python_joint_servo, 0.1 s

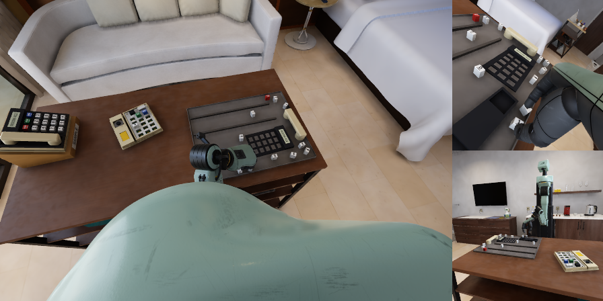R joints 12 -8 138 -39 -109 58, 386 -186 880, 10 -4 -99, 3 -100 4, 19, tips 19 29 149, 20 83 150, 8 52 89, -13 48 80. Torso joints 605. Base. Head -20 60. Camera 91 -23 1567, 46 -17 -87, -35 -94 0
arm.servo_j([0.211, -0.139, 2.409, -0.680, -1.898, 1.007])
arm.gripper.move(0.019)
arm.move_thumb(0.019, 0.029, 0.149)
arm.move_index(0.020, 0.083, 0.150)
arm.move_middle(0.008, 0.052, 0.089)
arm.move_ring(-0.013, 0.048, 0.080)
torso.move(0.605)
base.move(0.000, 0.000, 0.000)
head.move(-0.353, 1.055)

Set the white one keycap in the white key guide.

arm.servo_j([0.188, -0.121, 2.352, -0.733, -1.944, 1.000])
